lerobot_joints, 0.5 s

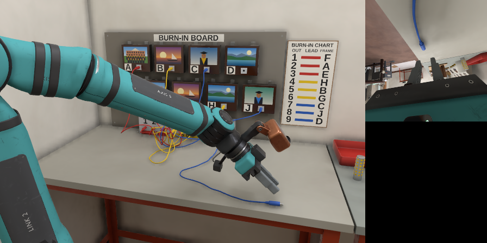R joints 31 -14 132 -54 41 83, 443 -365 860, 15 -70 -69, 98 21 0, 24. Camera -325 -465 1277, 86 41 -30, 43 -90 -1
{"j1.pos": 30.9, "j2.pos": -14.4, "j3.pos": 131.7, "j4.pos": -53.6, "j5.pos": 40.8, "j6.pos": 82.6, "grip.pos": 22}

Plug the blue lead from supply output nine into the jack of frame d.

{"j1.pos": 30.6, "j2.pos": -12.3, "j3.pos": 135.3, "j4.pos": -60.5, "j5.pos": 38.3, "j6.pos": 90.8, "grip.pos": 22}
